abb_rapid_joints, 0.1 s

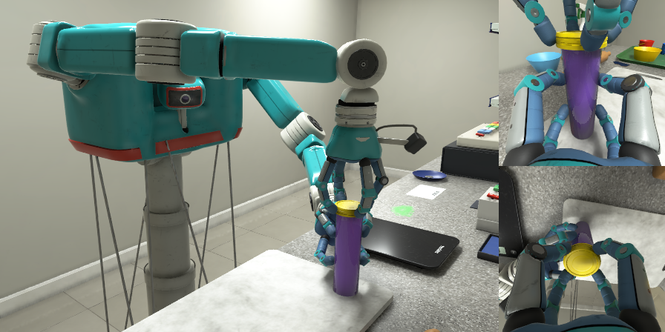R joints 89 19 -78 38 -86 86 -18, 605 -113 163, 0 0 -100, -59 -81 0, 43, tips 0 -27 123, 28 0 123, 0 29 123, -29 0 123. L joints 49 7 -60 52 -143 -13 -36, 598 -107 89, 61 -79 -3, -55 -46 70, 51, tips 0 32 122, 33 0 122, 0 -32 122, -34 0 123. Torso joints 574. Camera 885 -689 385, -63 74 -25, 76 64 -1
T_ROB_R: MoveAbsJ [89.0,18.8,-78.1,37.6,-86.2,86.1,-18.3], vmax, fine, tool0;
T_ROB_R: g_MoveTo 43.0;
T_ROB_R: Set_thumb [0.0,-27.3,122.6];
T_ROB_R: Set_index [27.6,0.0,122.5];
T_ROB_R: Set_middle [0.0,29.1,122.8];
T_ROB_R: Set_ring [-28.8,0.0,122.6];
T_ROB_L: MoveAbsJ [49.2,6.6,-59.5,51.9,-142.9,-12.6,-35.9], vmax, fine, tool0;
T_ROB_L: g_MoveTo 51.4;
T_ROB_L: Set_thumb [0.0,32.5,122.3];
T_ROB_L: Set_index [33.4,0.0,122.1];
T_ROB_L: Set_middle [0.0,-32.3,122.2];
T_ROB_L: Set_ring [-33.6,0.0,122.6];
Set_torso [573.6];

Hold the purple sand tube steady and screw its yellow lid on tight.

T_ROB_R: MoveAbsJ [88.9,19.2,-78.6,38.3,-85.8,85.9,9.0], vmax, fine, tool0;
T_ROB_R: g_MoveTo 27.6;
T_ROB_R: Set_thumb [0.0,-13.2,117.5];
T_ROB_R: Set_index [9.5,0.0,115.5];
T_ROB_R: Set_middle [-2.0,9.1,115.8];
T_ROB_R: Set_ring [-9.7,0.0,115.6];
T_ROB_L: MoveAbsJ [49.1,6.6,-59.4,52.0,-142.9,-12.5,-36.1], vmax, fine, tool0;
T_ROB_L: g_MoveTo 36.6;
T_ROB_L: Set_thumb [0.0,9.4,112.3];
T_ROB_L: Set_index [-1.7,0.0,104.3];
T_ROB_L: Set_middle [0.0,1.1,105.1];
T_ROB_L: Set_ring [1.3,0.0,105.2];
